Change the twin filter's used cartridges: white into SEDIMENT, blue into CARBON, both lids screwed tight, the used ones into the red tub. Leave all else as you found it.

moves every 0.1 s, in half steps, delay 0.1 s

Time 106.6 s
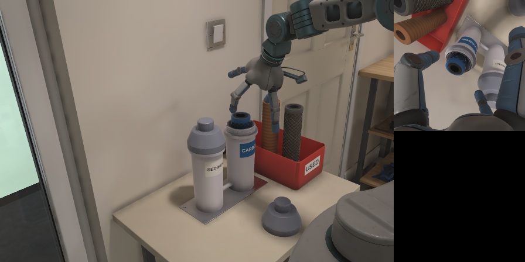C525 R536596499476588540414499449132t500422661i607500650m500573661r393500650e594520418

Rt500484496i486500507
Rt500493498m500511497
hold
hold
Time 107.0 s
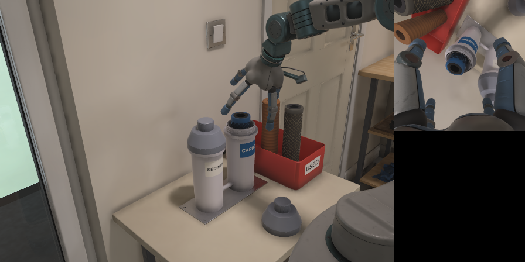C525 R536596499476588540414499449161t500406657i594500657m500593658r406500658e594520418

R507512481497498498500t500512500i488500500m500489500r513500500
R515528462494494494500i488500500m500488500
R523542441492490490500t500510500i489500500m500489500
R529552429491488487500t500510499i489500499m500490499r510500499
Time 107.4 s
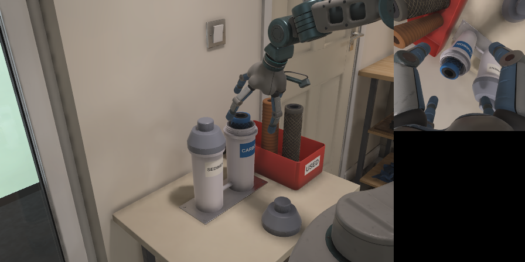C525 R538601492478591536416501445145t500418658i582500658m500582658r418500658e595519415

R534560422488486485500t500511500i489500500m500489500r511500500
R533564423486484484500t500511500i489500500m500489500r511500500
R528574435485482483500t500512500i488500500m500488500r511500500e493508496
R522586447484482485500t500511500i488500500m500489500r511500500e481516511
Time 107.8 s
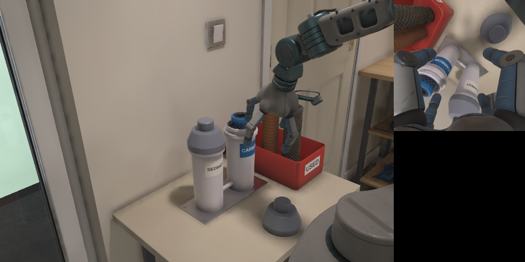C525 R545615476484595526423505436118t500433658i569500658m500569658r431500658e596519411

R518592457482480484500t500511500i488500500m500489500r511500500e472522529
R516594460480478483500t500512500i488500500m500489500r511500500
R518592457480478483500t500512500i488500500m500488500r511500500
R521584452479478484500t500512500i488500500m500488500r512500500
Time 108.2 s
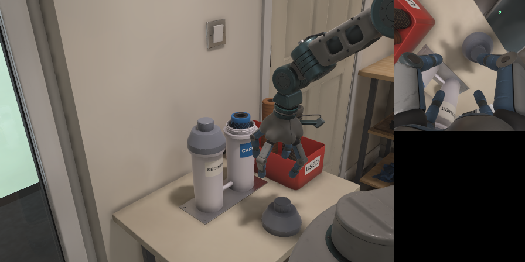C525 R549635467493599511434504425089t500448658i554500658m500556658r444500658e590524418

R519568455481480488500t500511500i488500500m500488500r512500500
R516550465487484491500t500506500i495500500m500490500r511500500
R509526479492492495500t500503500i494500500m500494500r506500500
Rt500502499i497500499m500498499r503500499
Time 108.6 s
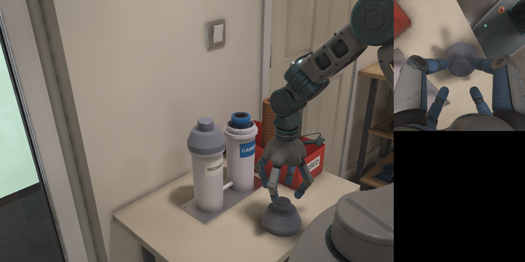C525 R552646459500600500444500417067t500458658i544500658m500544658r456500658e585527423

Rt500506498i491500498m500493498r507500498
Rt500501500i499500500m500498500r502500500
R500500500
R500512500t500500501i499500500m500499500r502500500
